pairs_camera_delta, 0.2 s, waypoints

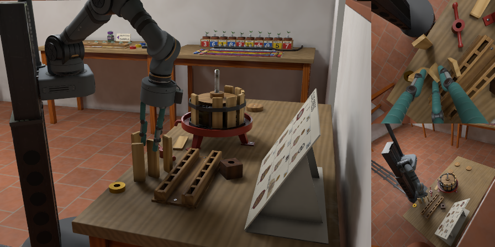R -103 59 1193, -14 90 41, 52 -29 81, 36. Base. Camera 556, -2 -95 -32

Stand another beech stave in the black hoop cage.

position x=-1 y=+0 z=+0 rotation rx=+0.0 ry=-0.6 rz=-0.6 grip=-27 | base forward=+0 left=+0 turn_left=+0.0
